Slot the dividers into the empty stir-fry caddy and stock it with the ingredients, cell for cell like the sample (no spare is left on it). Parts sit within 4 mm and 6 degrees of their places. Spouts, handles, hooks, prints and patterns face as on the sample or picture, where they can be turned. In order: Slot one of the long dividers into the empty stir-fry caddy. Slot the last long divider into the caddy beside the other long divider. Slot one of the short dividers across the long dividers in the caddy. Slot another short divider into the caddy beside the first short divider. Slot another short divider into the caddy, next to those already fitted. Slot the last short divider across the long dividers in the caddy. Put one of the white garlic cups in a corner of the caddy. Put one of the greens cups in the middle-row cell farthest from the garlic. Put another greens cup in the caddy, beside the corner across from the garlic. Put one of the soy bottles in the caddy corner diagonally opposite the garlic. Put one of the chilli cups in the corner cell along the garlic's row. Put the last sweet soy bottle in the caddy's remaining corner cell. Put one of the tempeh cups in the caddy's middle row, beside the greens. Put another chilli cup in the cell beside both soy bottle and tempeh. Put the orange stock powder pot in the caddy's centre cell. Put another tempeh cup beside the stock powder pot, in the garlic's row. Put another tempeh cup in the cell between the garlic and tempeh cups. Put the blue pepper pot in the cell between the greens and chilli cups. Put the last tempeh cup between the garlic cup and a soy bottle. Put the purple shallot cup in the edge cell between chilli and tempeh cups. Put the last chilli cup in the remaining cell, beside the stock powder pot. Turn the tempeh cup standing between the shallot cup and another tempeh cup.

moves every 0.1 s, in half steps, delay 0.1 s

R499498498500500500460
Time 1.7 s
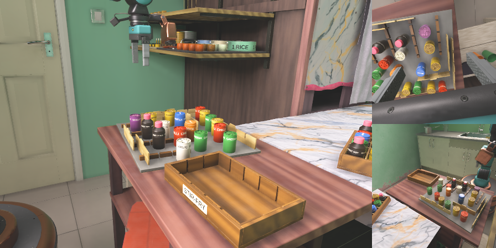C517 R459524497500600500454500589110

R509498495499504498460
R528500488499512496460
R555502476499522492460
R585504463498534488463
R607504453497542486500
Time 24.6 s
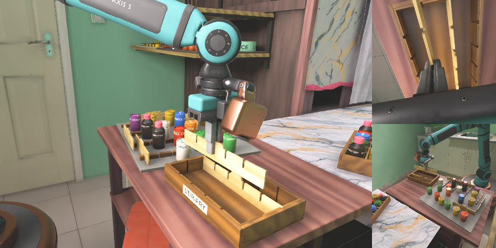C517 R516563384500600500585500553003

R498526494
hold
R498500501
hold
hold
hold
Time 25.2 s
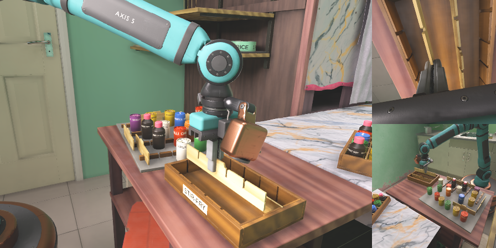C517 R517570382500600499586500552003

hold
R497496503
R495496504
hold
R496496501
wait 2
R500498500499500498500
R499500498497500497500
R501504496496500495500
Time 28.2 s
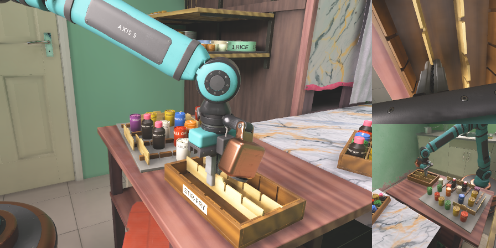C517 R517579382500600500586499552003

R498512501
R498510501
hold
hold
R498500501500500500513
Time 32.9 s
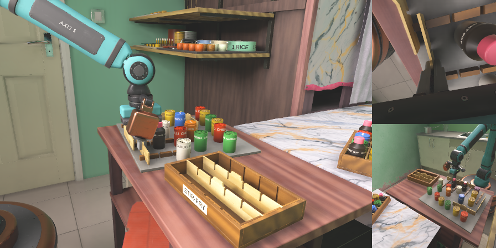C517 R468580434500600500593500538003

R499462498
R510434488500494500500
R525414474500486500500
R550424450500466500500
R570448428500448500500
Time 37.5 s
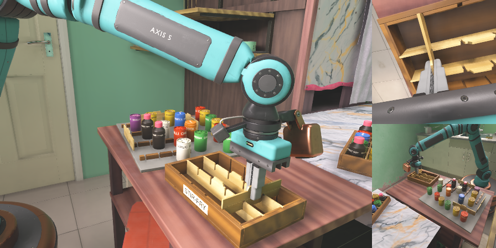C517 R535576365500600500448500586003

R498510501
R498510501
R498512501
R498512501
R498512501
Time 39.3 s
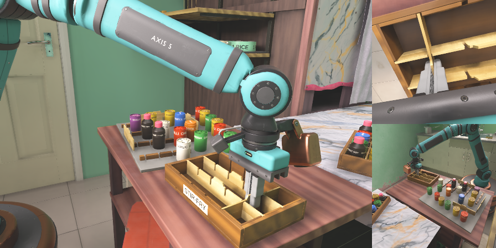C517 R535580365500600500448500586013

hold
R498494501
R496478501
R496454501
R495416504
R490394512500498500508
R465400538500492500500
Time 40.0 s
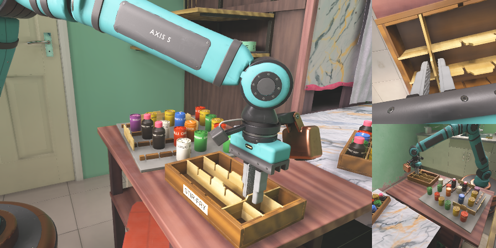C517 R535575365500600500448500586016

R437424567500484500500
R417456589500472500500
R408478599500460500500
R407492601500454500500
R407496601500452500500
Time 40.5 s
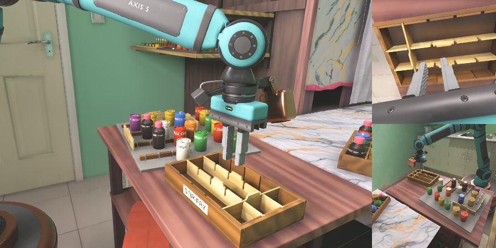C517 R524561378500600500437500578024

R405496602500452500500
R405496602500450500500
R407496601500450500500
R407498603500450500500
R407498601501452502500
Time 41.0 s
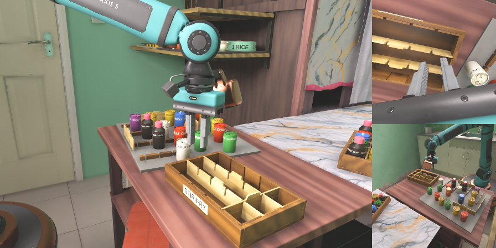C517 R506561398501600499415501552024

R405498602501452502500
R407496601503452501500
R407496601502450499500
R407496601502450499500
R407496601500450500500
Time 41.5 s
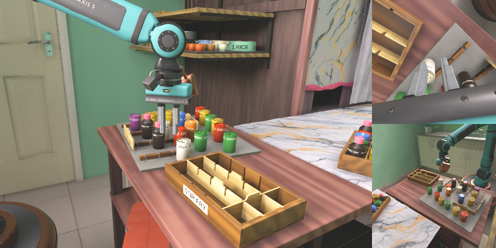C517 R488561419500600499402501521024

R407498601501452502500
R407498601501452502500
R405498602501452502500
R407498601502452499500
R407506601502456499500
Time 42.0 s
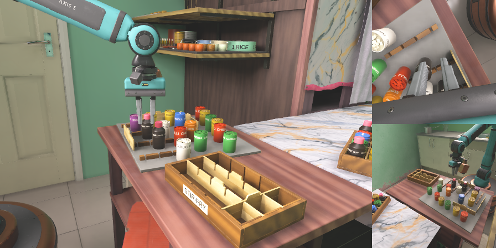C517 R470561439501600499401500486024

R411516596503462501500
R431532576501474502500
R454538550501484502500
R477530525
R489516510
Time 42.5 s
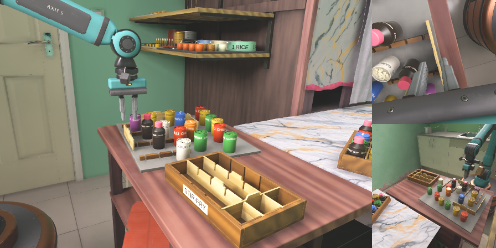C517 R454565457501600499407500463024

hold
R498500501
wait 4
R499498498
hold
hold
hold
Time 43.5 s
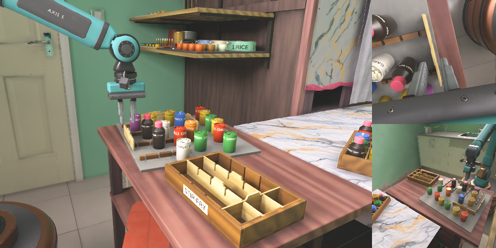C517 R453568458500600500408500462024

R499518498500500500494
R499538498
R499554498
R498556501
R498546501
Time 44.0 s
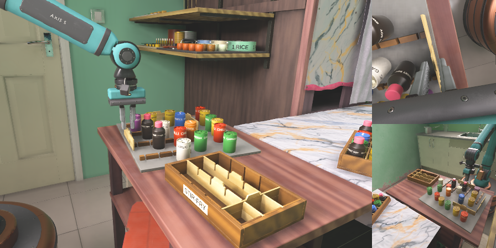C517 R454574458500600500408500462018

R498536501
R499524498
R499514498
hold
hold
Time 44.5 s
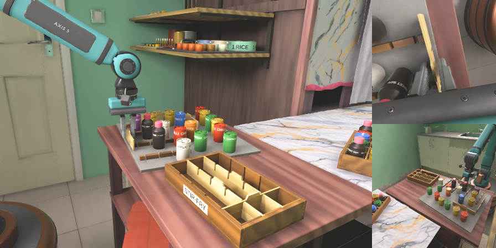C517 R454580458500600500408500462018

hold
R498498501502500499482
hold
hold
hold
R497486499
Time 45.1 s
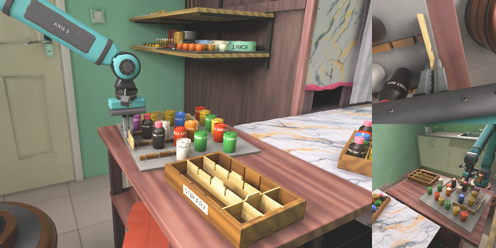C517 R454580458500600501408501462003

R497468499
R501436497500502500500
R504402494500504500500
R517382481498514501500
R533378463500524500500
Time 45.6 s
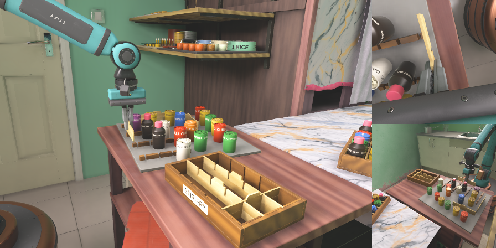C517 R454570457500600501407500463003

R554402438500536500500
R577440417500544500500
R590474402498550501500
R596492395498552501500
R600498392497552499500
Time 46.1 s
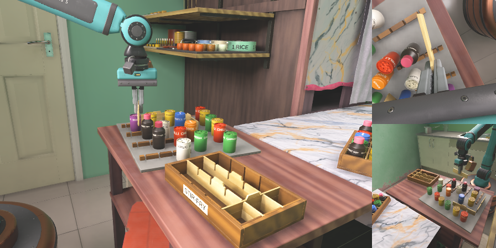C517 R467555444500600501401500489003

R599498390497552499500
R599500390497552499500
R599500390499552498500
R600500392499552498500
R600500392499552498500
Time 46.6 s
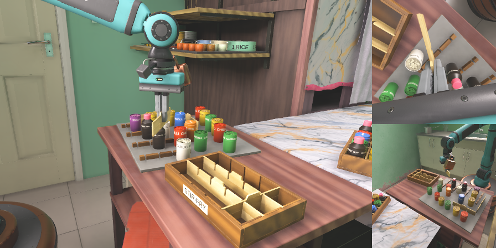C517 R486555422500600501403500525003

R600500392497552499500
R600500392497552499500
R598500393497552499500
R598500393499552498500
R598500393499552498500
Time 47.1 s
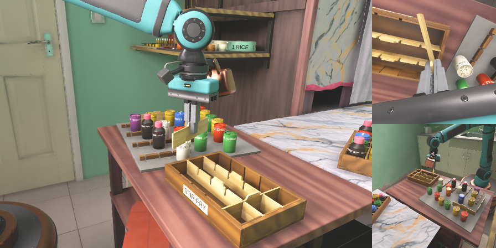C517 R506555400500600500418500558003

R600500392500552500500
R593516399498550501500
R583546411498544501500
R561570434497534499500
R536578459499522498500
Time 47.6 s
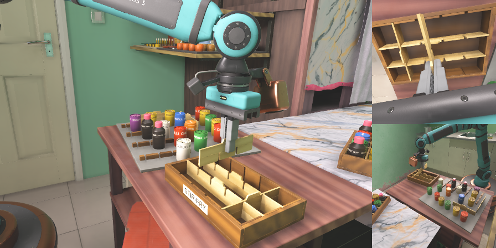C517 R525559380500600500442499582003

R515562482
R502538495
hold
hold
hold
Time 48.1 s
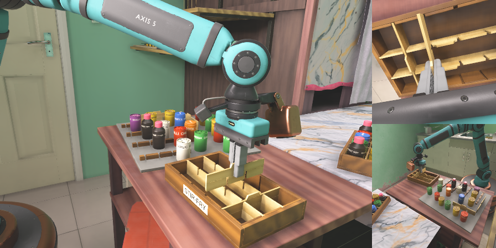C517 R528569376500600500448500586003

hold
hold
R498496501
hold
R499494503
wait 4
R497498499501500497500
R497500499504500492500
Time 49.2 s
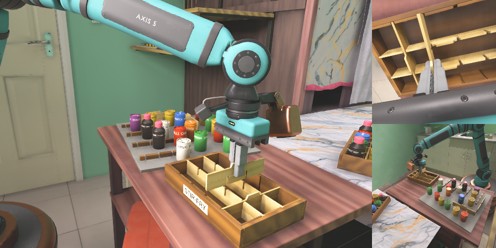C517 R528569376500600500448500586003

R497502497505500490500
R496506499506500492500
R496508499
R494510500
R493508498498498501500
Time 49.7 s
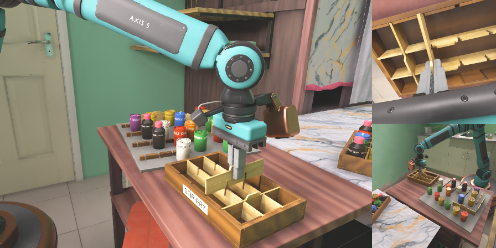C517 R528571376505600503448500586003

R493506498497498503500
R496506499496500506500
hold
R500504500498502505500
R500506500497502503500
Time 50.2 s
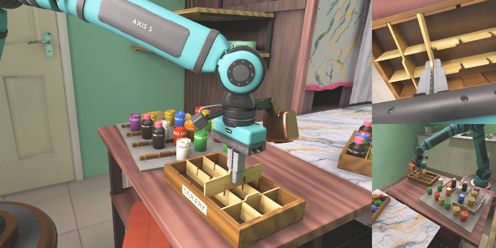C517 R527573376502600501448500585003

R501508502497500503500
R499512503
R498512501
R498512501
R498512501
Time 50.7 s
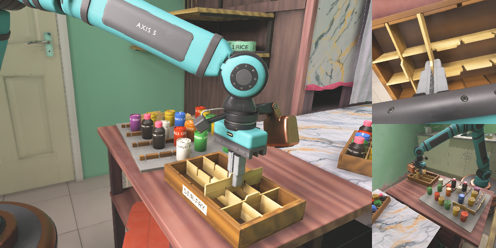C517 R528575376501600500448500586003

R498510501
R498510501
R498510501
R498512501
R498512501
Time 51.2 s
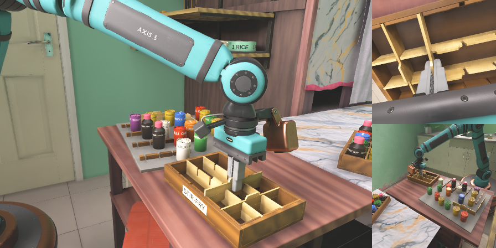C517 R528578376501600500448500586003

R498512501
R498512501
R498510501
hold
hold
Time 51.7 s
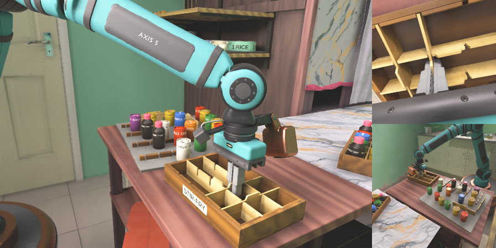C517 R528581376500600500448500586003

R498498501500500500500
hold
hold
R498498501500500500513
hold
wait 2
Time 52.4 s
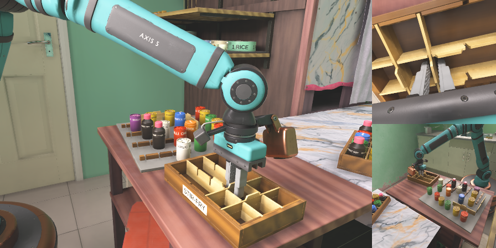C517 R528581376500600500448500586016

hold
R498480501
R496460501
R495424504
R493396509500500500508
R482398538
R467422575500502500500
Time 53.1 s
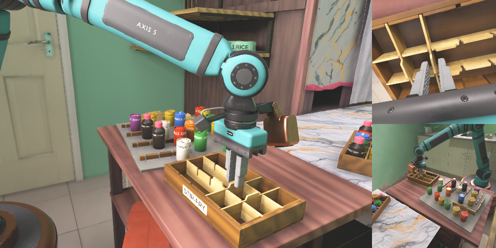C517 R527572376500600500448500586024

R454454608
R447478625500504500500
R444490628500504500500
R443496631500506500500
R443496631
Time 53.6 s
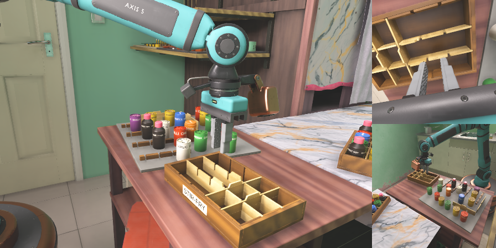C517 R520562396500600500450500586024

R441496632502506499500
R443496631
R443496631502504499500
R442498633500504500500
R442498633500506500500
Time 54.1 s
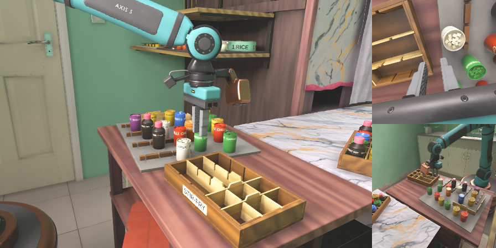C517 R509562422500600500453501588024

R442498633
R443496631503506501500
R443496631
R443496631503506501500
R443496631
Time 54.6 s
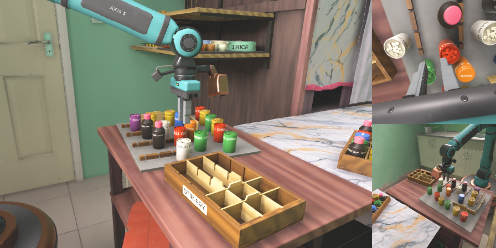C517 R498562448500600500456500590024

R443498633500504500500
R443498631500504500500
R443498631500506500500
R443498631502506499500
R443496631
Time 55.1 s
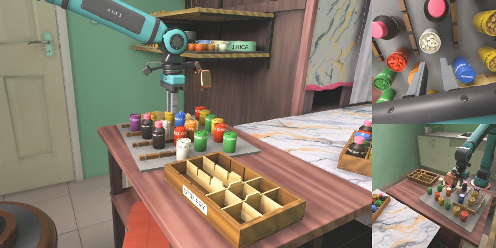C517 R488562475500600499459501591024

R443498631502504499500
R443498631503504501500
R443502631501504502500
R446508628501504502500
R454520603
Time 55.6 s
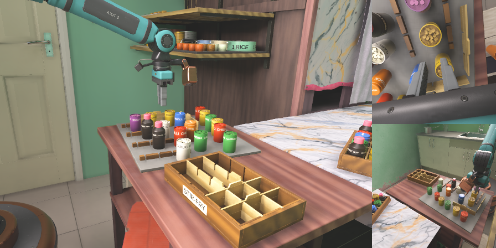C517 R477562502500600500462500592024

R467530573502502499500
R482528538
R491518516
hold
hold
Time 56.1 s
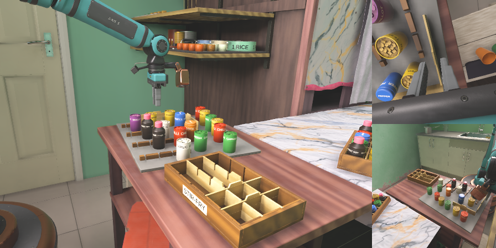C517 R471567516500600500463500593024

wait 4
R501498497
hold
hold
hold
R499518498500500500494
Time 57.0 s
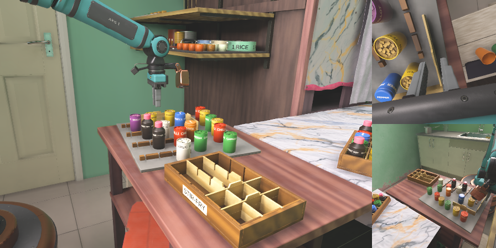C517 R471567516500600500463500593024

R501538497
R501554497
R501556497
R499548496
R497536499
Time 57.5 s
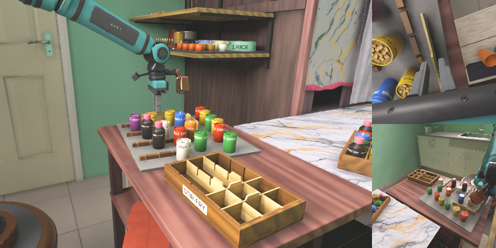C517 R471575516500600500463500593018

R497524499
R497514499
R499506498
hold
hold
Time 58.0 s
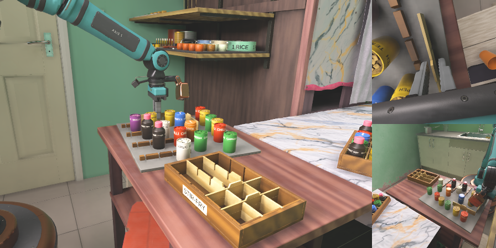C517 R471580516500600500463500593018

R499496498500500500482
hold
hold
hold
R499488498
R499468498
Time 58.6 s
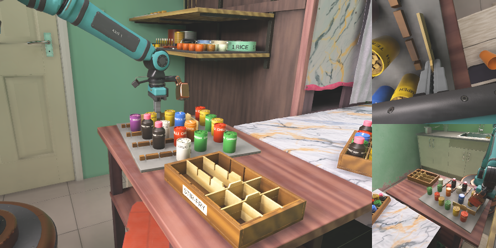C517 R471580516500600500463500593003

R499436496
R502400493
R508380476
R520378450500498500500
R532402418500496500500
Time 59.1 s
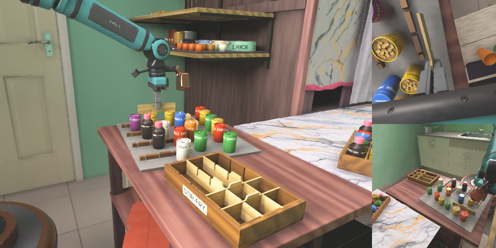C517 R472567515500600500463500593003

R544440391
R550472372500496500500
R553490362500496500500
R554496360500494500500
R555496357499494498500
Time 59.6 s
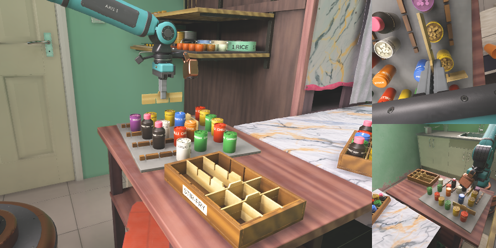C517 R480555495500600501461499592003

R555498357497494499500
R555500357497494499500
R556500359
R556500359498496501500
R556498359500496500500
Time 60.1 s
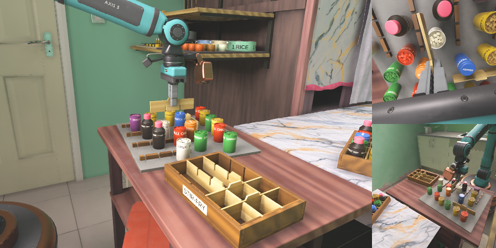C517 R491555466500600500457500590003

R556498359499494498500
R556498359499494498500
R556498359497494499500
R556498359497494499500
R554498360
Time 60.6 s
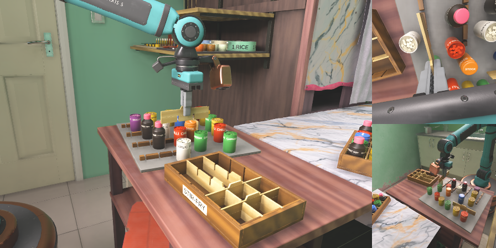C517 R502555438500600501454499589003

R554498360497494499500
R555498362
R556498361500494500500
R556498361
R551514369500496500500
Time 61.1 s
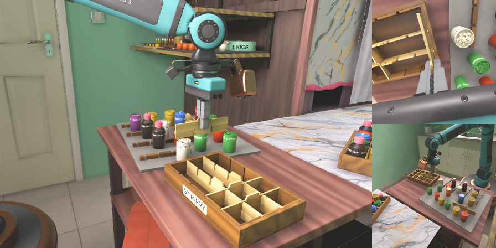C517 R513555410500600500451500587003

R544546385497496499500
R533570414
R519578446
R508562476
R499536492
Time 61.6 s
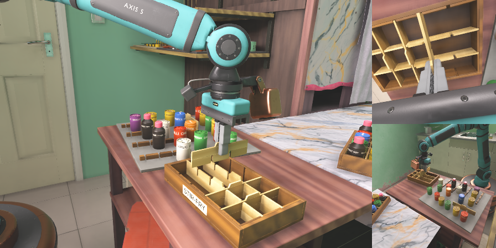C517 R521564388500600500449500586003

hold
hold
hold
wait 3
R497496503
hold
